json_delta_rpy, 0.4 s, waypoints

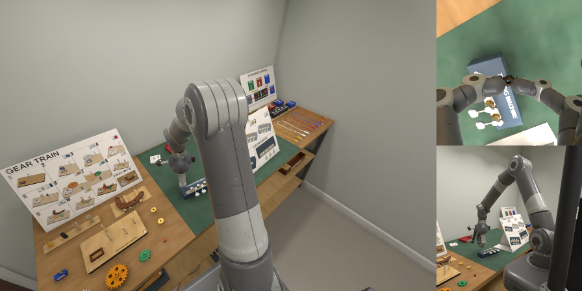R 574 -34 71, 2 3 -100, 94 -34 1, 9, tips 0 -18 158, 30 101 173, 0 14 160, -30 109 169. Base. Camera 11 112 766, 65 -40 -65, -53 -85 0

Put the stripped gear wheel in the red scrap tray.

{"arm": {"position": {"x": 89.3, "y": -24.8, "z": 4.0}, "rotation": {"roll": 5.2, "pitch": -3.2, "yaw": -25.3}, "grip": 0.00, "thumb": {"thumb_x": 0.0, "thumb_y": 3.2, "thumb_z": -1.7}, "index": {"index_x": 0.0, "index_y": -0.4, "index_z": 0.2}, "middle": {"middle_x": 0.0, "middle_y": -3.7, "middle_z": -1.9}, "ring": {"ring_x": 0.0, "ring_y": -2.0, "ring_z": 1.0}}}
